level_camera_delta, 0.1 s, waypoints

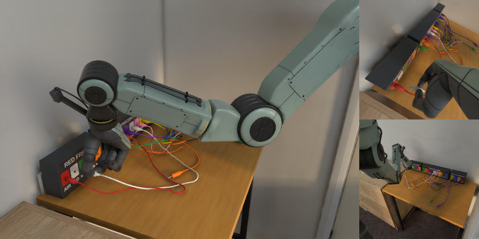R -207 430 613, -34 90 -27, 34 39 86, 0, tips 22 42 129, 25 67 131, 8 54 75, -13 52 67. Camera 494, 0 41 91, 100 0 0

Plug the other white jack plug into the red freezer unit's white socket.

R495509510494515502500t501508497i502492496m500500501r500500500
